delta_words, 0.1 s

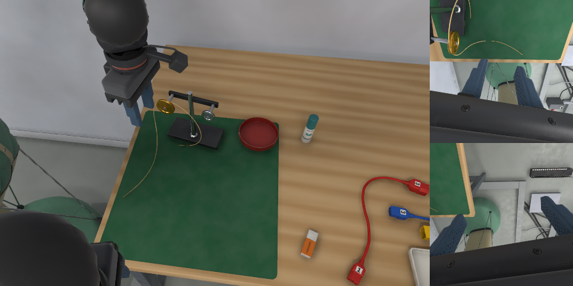R -115 402 39, 0 100 0, 8 0 -100, 110. L -145 458 416, -2 100 1, -34 0 -94, 40. Camera 702, 0 80 59, 100 1 0

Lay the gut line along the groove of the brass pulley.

R right 0 tipaway 0 L left 3 up 1 near 4 tipnear 1 ccw 1 tipright 1
